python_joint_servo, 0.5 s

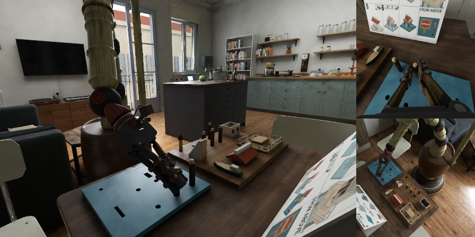R joints 18 24 13 115 108 35 35, 688 -56 811, 68 35 -64, 46 -89 0, 14. Torso joints 50. Camera 1006 -272 1062, -79 56 -25, 58 81 -3
arm.servo_j([0.315, 0.419, 0.230, 2.005, 1.891, 0.609, 0.612])
arm.gripper.move(0.014)
torso.move(0.050)

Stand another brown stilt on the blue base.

arm.servo_j([0.315, 0.419, 0.229, 2.005, 1.888, 0.608, 0.615])
arm.gripper.move(0.034)
